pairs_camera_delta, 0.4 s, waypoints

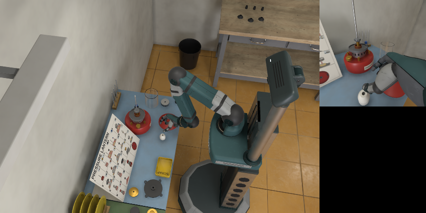R 19 127 1954, -60 62 51, -36 -77 52, 30, tips 15 16 124, 15 78 125, 6 44 74. Base. Camera 1763, 0 -58 -81

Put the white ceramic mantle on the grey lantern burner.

position x=+21 y=+35 z=+7 rotation rx=-1.5 ry=-0.2 rz=-0.5 grip=+1 thumb thumb_x=+0 thumb_y=-1 thumb_z=+0 index index_x=+0 index_y=+0 index_z=+0 middle middle_x=+1 middle_y=+0 middle_z=+0 | base forward=+0 left=+0 turn_left=+0.0
